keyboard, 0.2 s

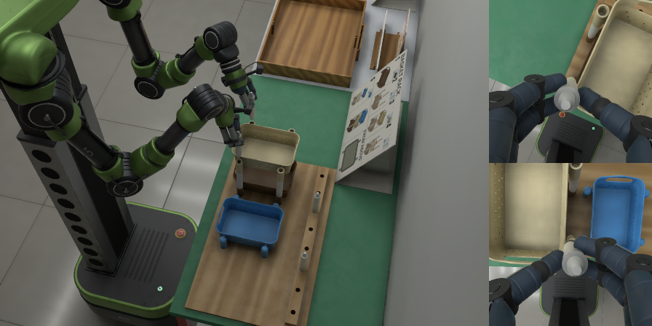R -37 1312 1026, 31 95 -8, -12 -4 -99, 8, tips 0 -13 144, 12 12 146, -12 13 146. L 2 1311 1170, 36 93 8, 7 6 -100, 8, tips 0 13 144, 12 -12 146, -12 -12 146. Base. Camera 2483, -1 81 58, 100 1 0

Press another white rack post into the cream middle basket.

R> f16 s1 k1 x8 L> f16 k1 j2 x8
